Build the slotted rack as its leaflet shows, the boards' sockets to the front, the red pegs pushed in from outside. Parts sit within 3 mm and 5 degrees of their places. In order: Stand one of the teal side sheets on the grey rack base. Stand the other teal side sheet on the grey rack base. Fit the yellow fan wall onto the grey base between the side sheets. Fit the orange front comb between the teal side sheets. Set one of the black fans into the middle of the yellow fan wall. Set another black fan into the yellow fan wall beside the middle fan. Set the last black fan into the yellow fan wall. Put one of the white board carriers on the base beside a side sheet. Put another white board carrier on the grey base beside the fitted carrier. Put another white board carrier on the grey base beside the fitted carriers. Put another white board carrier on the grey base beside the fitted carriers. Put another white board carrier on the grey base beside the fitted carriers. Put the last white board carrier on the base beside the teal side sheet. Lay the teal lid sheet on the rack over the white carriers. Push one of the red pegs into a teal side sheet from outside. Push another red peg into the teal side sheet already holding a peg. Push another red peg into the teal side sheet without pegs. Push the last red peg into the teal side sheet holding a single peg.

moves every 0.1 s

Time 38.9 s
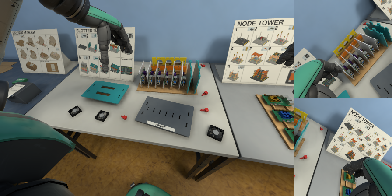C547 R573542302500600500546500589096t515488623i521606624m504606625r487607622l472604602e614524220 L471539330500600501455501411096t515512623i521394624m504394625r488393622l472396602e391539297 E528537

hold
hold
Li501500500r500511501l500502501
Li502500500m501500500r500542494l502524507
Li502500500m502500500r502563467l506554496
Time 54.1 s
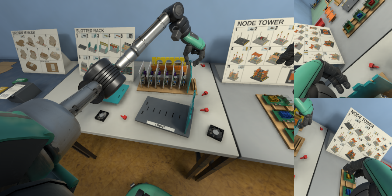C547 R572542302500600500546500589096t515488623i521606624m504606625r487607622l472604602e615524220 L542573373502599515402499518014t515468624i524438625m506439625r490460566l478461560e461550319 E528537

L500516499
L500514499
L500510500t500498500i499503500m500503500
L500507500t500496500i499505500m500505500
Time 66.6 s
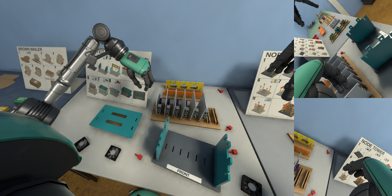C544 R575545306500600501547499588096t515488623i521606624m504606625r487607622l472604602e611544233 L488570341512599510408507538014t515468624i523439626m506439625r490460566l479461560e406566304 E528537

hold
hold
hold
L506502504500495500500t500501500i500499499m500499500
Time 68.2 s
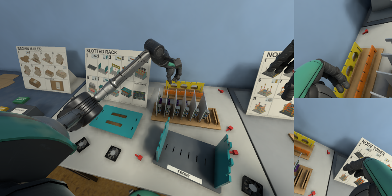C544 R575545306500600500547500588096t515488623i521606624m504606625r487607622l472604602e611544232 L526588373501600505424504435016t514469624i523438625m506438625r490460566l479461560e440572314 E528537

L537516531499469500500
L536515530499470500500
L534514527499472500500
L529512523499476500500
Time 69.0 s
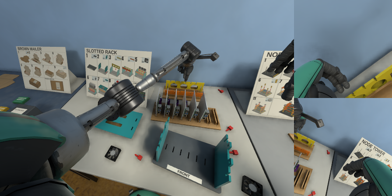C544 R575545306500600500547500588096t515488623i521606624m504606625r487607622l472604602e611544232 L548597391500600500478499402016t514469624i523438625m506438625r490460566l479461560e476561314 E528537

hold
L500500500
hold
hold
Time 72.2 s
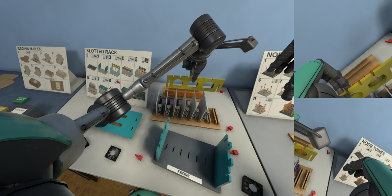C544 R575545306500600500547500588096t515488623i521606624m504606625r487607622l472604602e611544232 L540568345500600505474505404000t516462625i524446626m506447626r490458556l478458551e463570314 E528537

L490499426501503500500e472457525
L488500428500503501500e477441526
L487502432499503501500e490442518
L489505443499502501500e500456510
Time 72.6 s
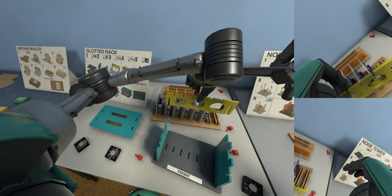C544 R575545306500600500547500588096t515488623i521606624m504606625r487607622l472604602e611544232 L536568316501600508470508405000t516462625i524446626m506447626r490458556l478458551e455551322 E528537

L492511456499501501500e505471504
L496515473e504482502
L498516487499501500500e499487501
L499511496e498494501
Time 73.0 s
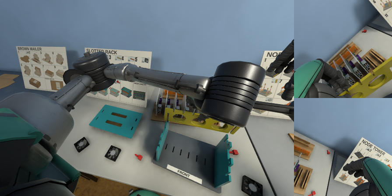C544 R575545306500600500547500588096t515488623i521606624m504606625r487607622l472604602e611544232 L534573304501600508468508405000t516462625i524446626m506447626r490458556l478458551e456542324 E528537

hold
hold
hold
L500500501499502500500e496496500
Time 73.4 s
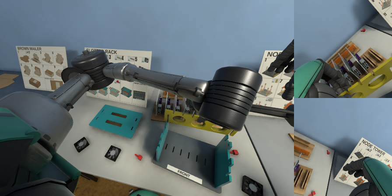C544 R575545306500600500547500588096t515488623i521606624m504606625r487607622l472604602e611544232 L534574304501600508468508406000t516462625i524446626m506447626r490458556l478458551e456541324 E528537

L499501501499504500500e491494501
L499502501499506499500e487492502
L499502501499507499500
L499502501499506499500
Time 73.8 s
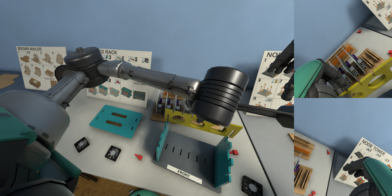C544 R575545306500600500547500588096t515488623i521606624m504606625r487607622l472604602e611544232 L534575304502600506461507408000t516462625i524446626m506447626r490458556l478458551e452539324 E528537

L500500500499505499500e492498500
L500500500
hold
hold
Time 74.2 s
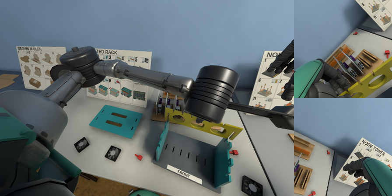C544 R575545306500600500547500588096t515488623i521606624m504606625r487607622l472604602e611544232 L534575304503600505457506410000t516462625i524446626m506447626r490458556l478458551e449538324 E528537

L500500500
L500502500500501500500
L499503499
L499504499
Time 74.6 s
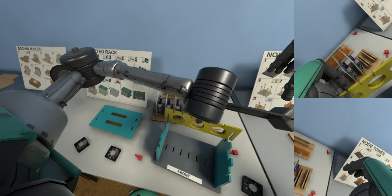C544 R575545306500600500547500588096t515488623i521606624m504606625r487607622l472604602e611544232 L534576304503600505456506410000t516462625i524446626m506447626r490458556l478458551e449539324 E528537

L500505500
L500506500
L500506500
L500505499
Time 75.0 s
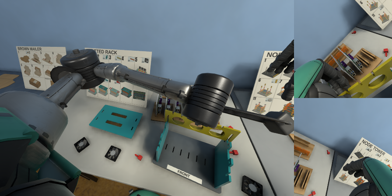C544 R575545306500600500547500588096t515488623i521606624m504606625r487607622l472604602e611544232 L534579304503600505456506410000t516462625i524446626m506447626r490458556l478458551e449540324 E528537

L500505500
L499505500
L499505500
L500506499
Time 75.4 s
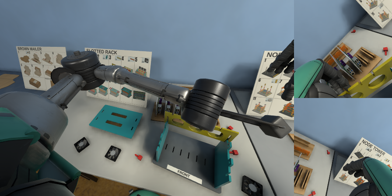C544 R575545306500600500547500588096t515488623i521606624m504606625r487607622l472604602e611544232 L534581304503600505456506410000t516462625i524446626m506447626r490458556l478458551e448541324 E528537

L500506499
L500506500
L500505500
L500505500
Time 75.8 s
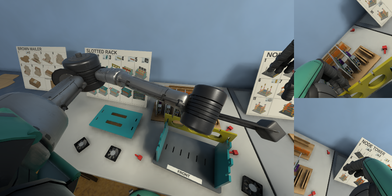C544 R575545306500600500547500588096t515488623i521606624m504606625r487607622l472604602e611544232 L534584304503600505456506410000t516462625i524446626m506447626r490458556l478458551e448542324 E528537

L500505499
L500505500
L500506500
L499504500
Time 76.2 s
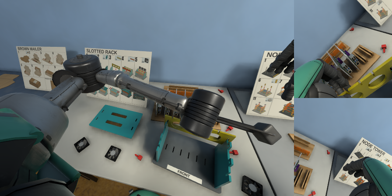C544 R575545306500600500547500588096t515488623i521606624m504606625r487607622l472604602e611544232 L534586304503600505456506410000t516462625i524446626m506447626r490458556l478458551e448544324 E528537

hold
hold
Li498507497m499509495r500499500
L500500500
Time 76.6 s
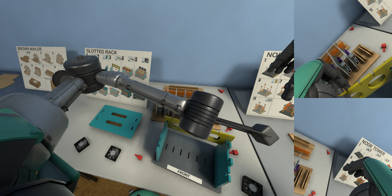C544 R575545306500600500547500588096t515488623i521606624m504606625r487607622l472604602e611544232 L534587304503600505456506410000t515462625i524446626m506447626r490458556l478458551e448544324 E528537

hold
L501501500
L501502500
L500504500
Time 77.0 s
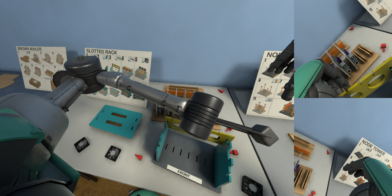C544 R575545306500600500547500588096t515488623i521606624m504606625r487607622l472604602e611544232 L534587304503600505456506410000t515462625i524446625m505447625r490457556l478458551e448544324 E528537

L500505500
L500506500
L500506499
L500506499e499499501
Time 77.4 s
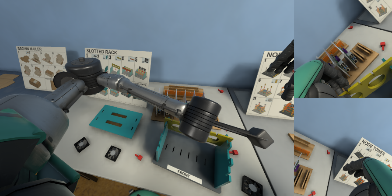C544 R575545306500600500547500588096t515488623i521606624m504606625r487607622l472604602e611544232 L534590304503600505456506410000t515462625i524446625m505447625r490457556l478458551e448545324 E528537

L500505500
L500505500
L500505500
L500505499
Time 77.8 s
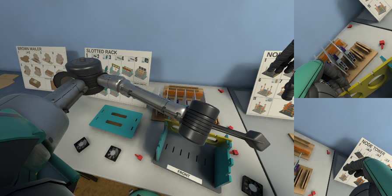C544 R575545306500600500547500588096t515488623i521606624m504606625r487607622l472604602e611544232 L534592304503600505456506410000t515462625i524446625m505447625r490457556l478458551e448546324 E528537

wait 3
L500500500t500492497i499504498m500505497
Lt500499500i500501500m500501500
Lt500501500i500499500m500499500
Lt500501500i500498500m500498500
Lt500502500i500498500m500498500
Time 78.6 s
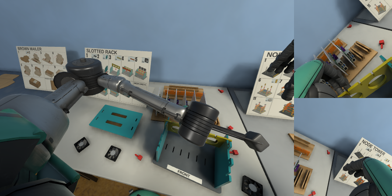C544 R575545306500600500547500588096t515488623i521606624m504606625r487607622l472604602e611544232 L534593304503600505456506410003t515464625i524445626m505446626r490457556l478458551e448546324 E528537

Lt500502500i500497500m500497500
Lt500505500i500495500m500494500r500501502l500501502
Lt500503500r500501504
Ll501502505
